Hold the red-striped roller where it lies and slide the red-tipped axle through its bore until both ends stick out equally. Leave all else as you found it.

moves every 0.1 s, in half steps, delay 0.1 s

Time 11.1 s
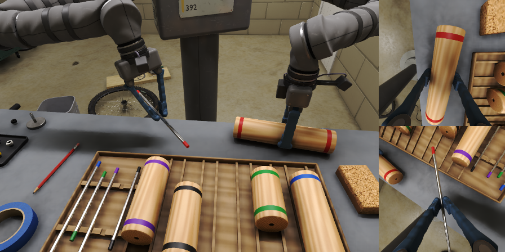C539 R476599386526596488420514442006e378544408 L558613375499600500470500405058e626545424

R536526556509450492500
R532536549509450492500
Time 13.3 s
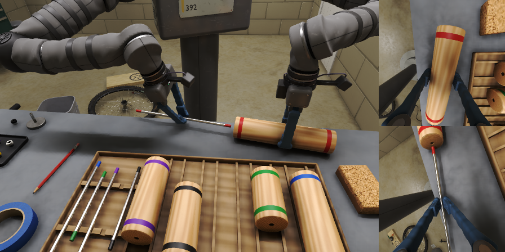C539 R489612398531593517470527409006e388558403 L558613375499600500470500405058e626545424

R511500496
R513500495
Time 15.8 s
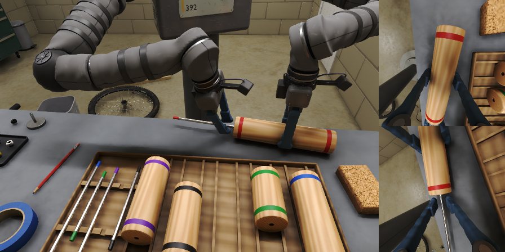C539 R519612388531593518471528408023e417563386 L558613375500600500470500405058e626545424

R404502531501498504500
R383502537501498504500
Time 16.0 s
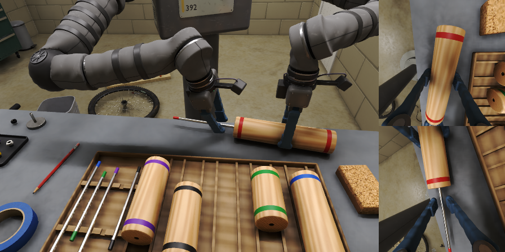C539 R512613390530594518471527408023e410563389 L558613375500600500470500405058e626545424

R370502544503498506500
R368504544503498506500
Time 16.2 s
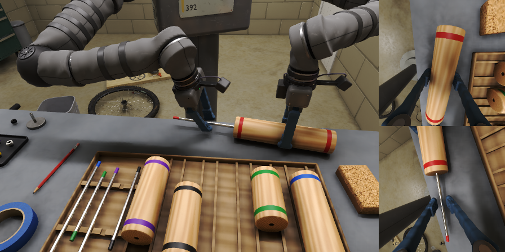C539 R502613393529594519471527408023e401561393 L558613375500600500470500405058e626545424

R376504543504498507500
R385504539
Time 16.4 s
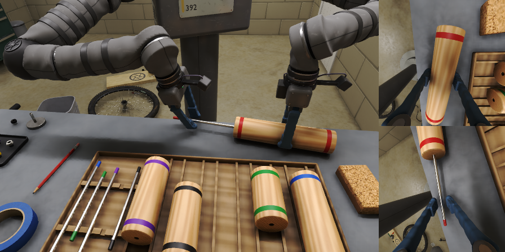C539 R492613397528594519471527408023e392558399 L558613375500600500470500405058e626545424

R403502533503498506500
R418502528
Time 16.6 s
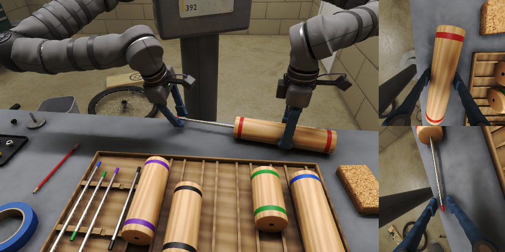C539 R483613399527594520471527408023e384555405 L558613375499600500470500405058e626545424

R447500519503498504500
hold
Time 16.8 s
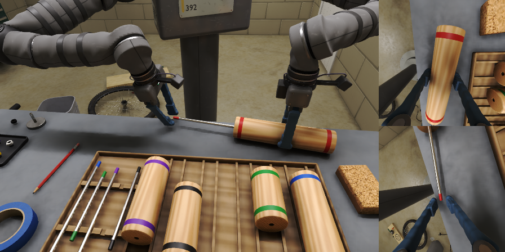C539 R478613401526594520471528408023e380553409 L558613375499600500470500405058e626545424

R489500504
R496500501500500502476
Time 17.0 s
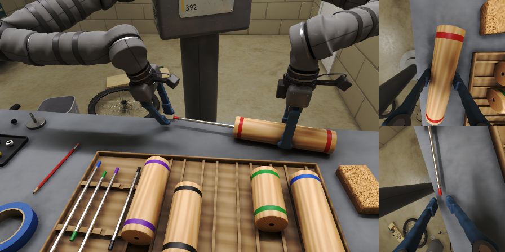C539 R476613402525594521471528408023e379552409 L558613375499600500470500405058e626545424

hold
hold
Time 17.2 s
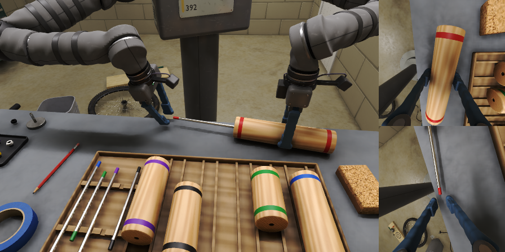C539 R476613402525595521471528408023e379552409 L558613375499600500470500405058e626545424

hold
hold
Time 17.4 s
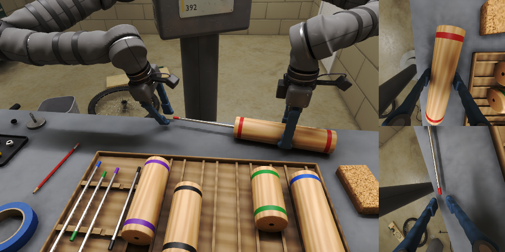C539 R476613402525595521471528408012e379552409 L558613375500600500470500405058e626545424

hold
hold
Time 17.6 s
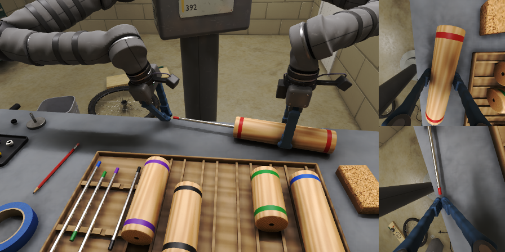C539 R476613402525595521471528408000e379552409 L558613375500600500470500405058e626545424

hold
R513500495
R527500491
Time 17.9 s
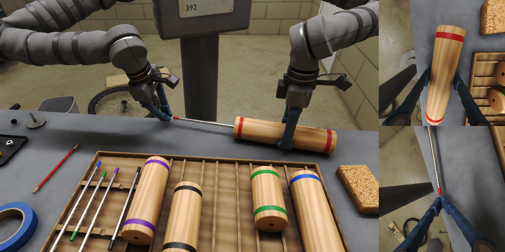C539 R476613402525595521471528408000e380552409 L558613375500600500470500405058e626545424

R548500484
R565502479
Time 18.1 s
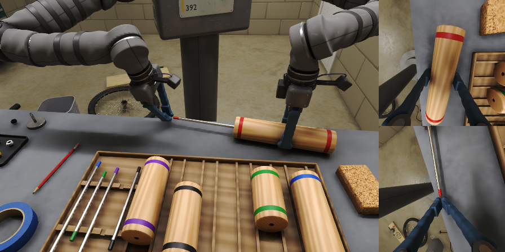C539 R479613401525595521471528408000e382554406 L558613375500600500470500405058e626545424

R582502474
R596500469e589536436
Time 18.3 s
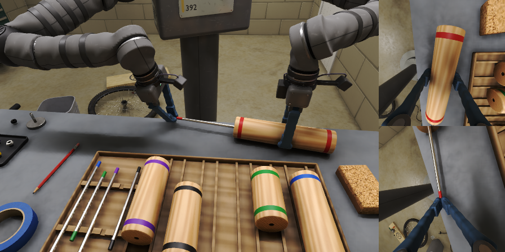C539 R484613399525595521471528408000e388556401 L558613375500600500470500405058e626545424

R603500465
R605500465
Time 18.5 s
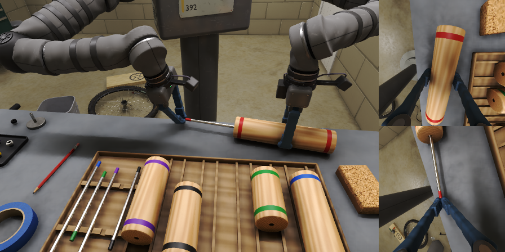C539 R492614397524595521471528408000e396559396 L558613375500600500470500405058e626545424

R600500468
R590500472
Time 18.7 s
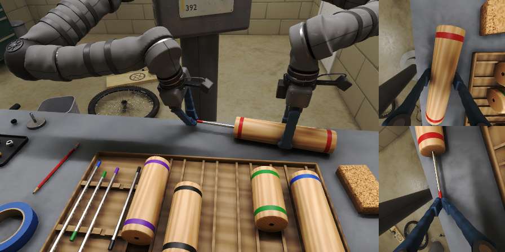C539 R500614394524595521471528409000e404561391 L558613375500600500470500405058e626545424

R577500477
R565500479
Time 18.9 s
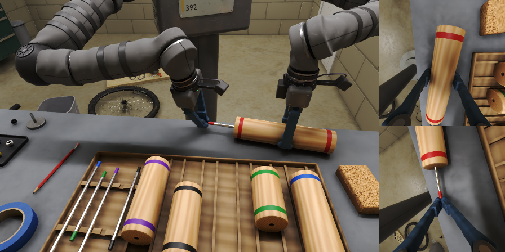C539 R507614392524595521471528409000e411561388 L558613375500600500470500405058e626545424

R552500484
R538500488
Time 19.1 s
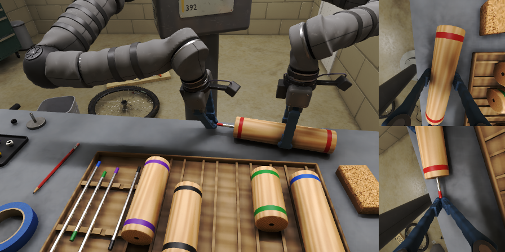C539 R512614390524595521471528408000e415562386 L558613375500600500470500405058e626545424

R523500493
R511500496
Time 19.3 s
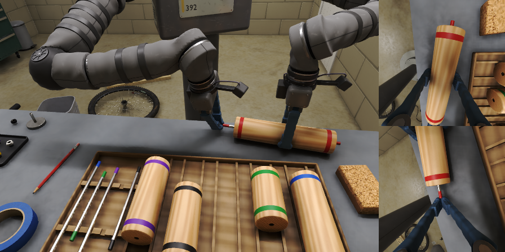C539 R515614389524595521471528408000e418562385 L558613375500600500470500405058e626545424

hold
hold
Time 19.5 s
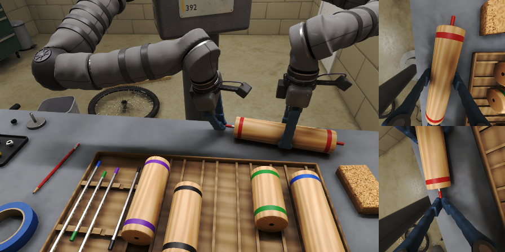C539 R516614389524595521471528408000e418562385 L558613375500600500470500405058e626545424

hold
L498500500500500500520
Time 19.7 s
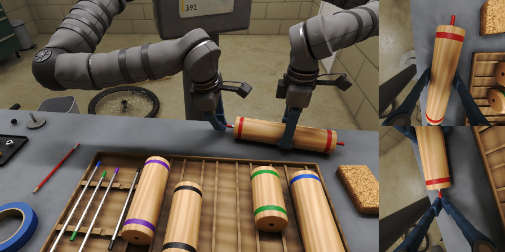C539 R516614389525595521471528408000e418562385 L558613375500600500470500405058e626545424

hold
hold
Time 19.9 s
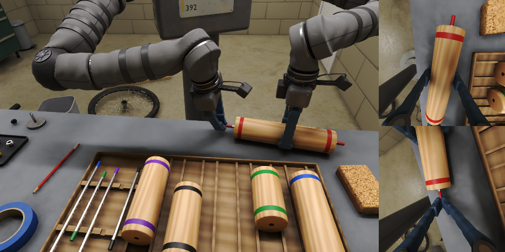C539 R516614389525595521471528408000e418562385 L558613375500600500470500405058e626545424

L500500500
hold
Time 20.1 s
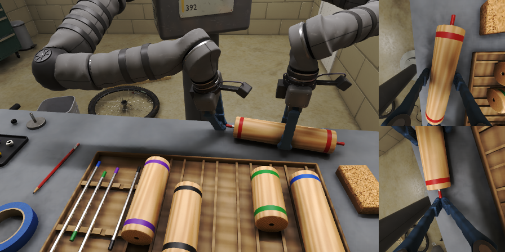C539 R516614389525595521471528408000e418562385 L557613375500600500470500405078e626545424

hold
R496498501500500500525 L500496500
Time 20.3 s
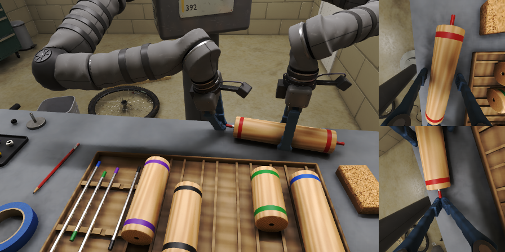C539 R516614389525595521471528408000e418562385 L558613375500600500470500405078e626545424

R481492506 L500478500
R463478511500500500540 L500454500500500500512
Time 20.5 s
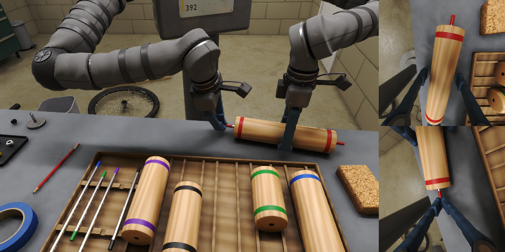C539 R516613389525595521471528408000e417562385 L558612375500600500470500405078e626545424

R452454516500500500540 L500426500
R448432516500500500540e450458506 L500408500500500500540
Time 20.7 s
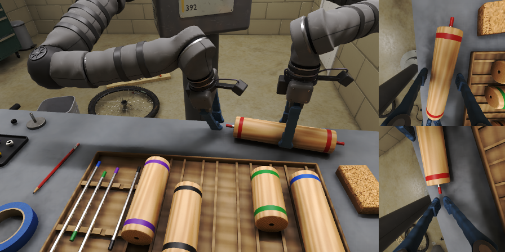C539 R512611390525595521471528408034e413559386 L558607375500600499470499405079e626542423

R456418515500500500540 L500402500500500500540
R466412513500500500540 L500404500500500500525
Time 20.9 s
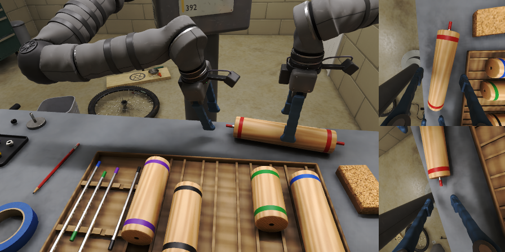C539 R508604391525595520471527408064e409556386 L558599375500600499470499405119e627537423

R475418509502500500540 L500414500
R483428505502500500536 L500426500
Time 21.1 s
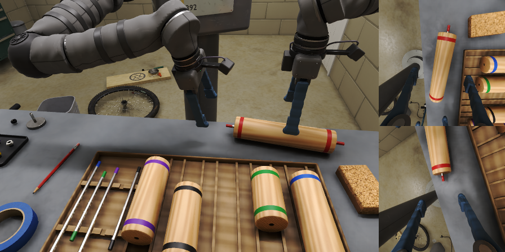C539 R506597392525595520471527408104e407551386 L558592375500600499470499405124e627532422

R491450504 L500450500
L500472500
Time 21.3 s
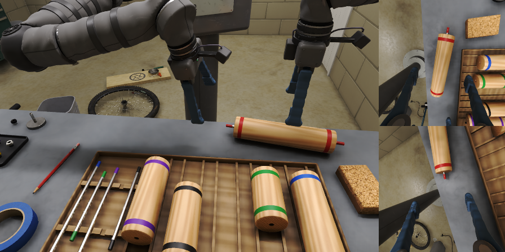C539 R505592393526594520471528408124e406547385 L558587375500600499470499405124e627529422

hold
hold
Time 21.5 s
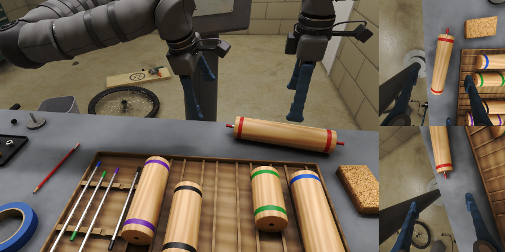C539 R504591393526594521471528408124e406546385 L558586375500600499470499405124e627528422

hold
hold
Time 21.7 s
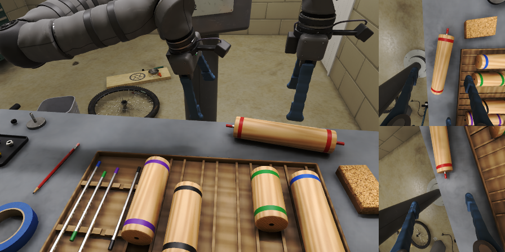C539 R504591393525594521471528409124e406546385 L558585375500600499470499405124e627528422

hold
hold
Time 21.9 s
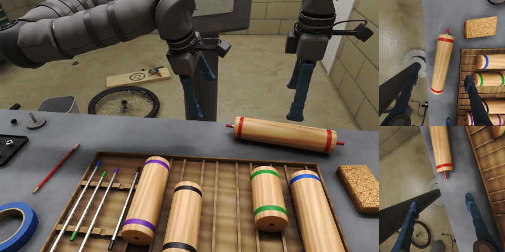C539 R504591393525594521471528409124e406546385 L558585375500600499470499405124e627528422

hold
hold
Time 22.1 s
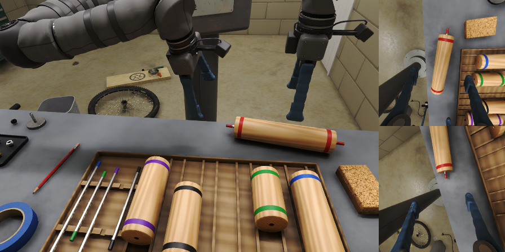C539 R504591393525594521471528409124e406546385 L558585375500600499470499405124e627528422

hold
hold
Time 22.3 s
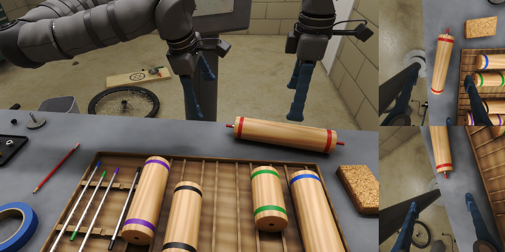C539 R504591393525594521471528409124e406546385 L558585375500600499470499405124e627528422

done
